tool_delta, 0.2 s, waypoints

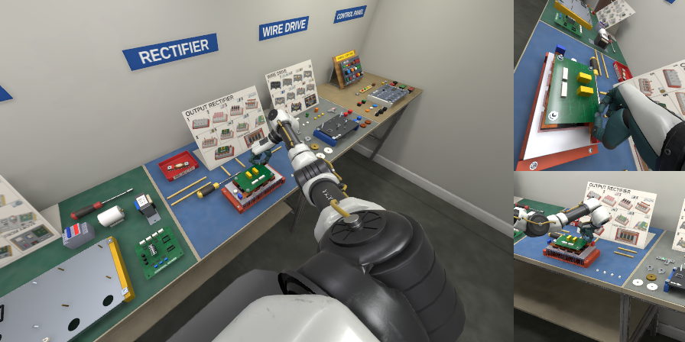R 8 616 598, -9 100 -1, -98 -9 -19, 1, tips 18 34 106, 19 57 107, 6 44 72, -10 40 64, -21 39 58. Base. Head -40 48. Camera 699, 0 74 67, 100 0 0

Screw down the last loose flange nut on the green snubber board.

R500499501500499515499t501511494i501489494m500500497r500500497l501500498 B500500500
